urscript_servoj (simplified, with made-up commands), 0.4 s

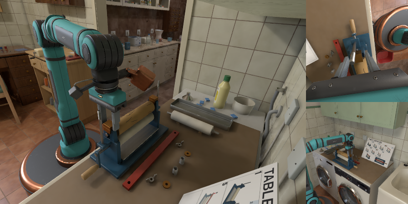R joints 42 -5 97 0 88 -103, 464 -363 189, 0 0 -100, -87 49 0, 48. Base. Camera 626 -764 510, -6 87 -49, 99 10 7
servoj([0.7348, -0.0929, 1.6944, 0.0039, 1.5361, -1.7974])
rq_move(145)
set_base([0.000, 0.000, 0.0000])

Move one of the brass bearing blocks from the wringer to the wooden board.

servoj([0.7343, -0.0946, 1.7009, 0.0030, 1.5324, -1.7967])
rq_move(228)
set_base([0.000, 0.000, -0.0001])
